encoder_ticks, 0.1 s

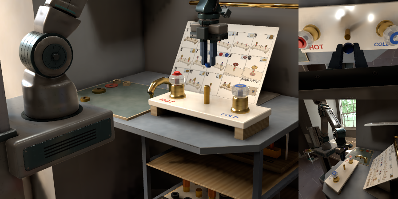R joints 12 28 -12 100 7 53 -28, 536 -178 200, 0 1 -100, 2 -100 -1, 20. Torso joints 568. Base. Camera -558 -961 496, 69 66 -30, 68 -73 -4
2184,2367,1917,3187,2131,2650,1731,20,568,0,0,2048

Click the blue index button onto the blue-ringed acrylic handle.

2243,2405,1908,3134,2136,2665,1682,0,568,0,0,2048
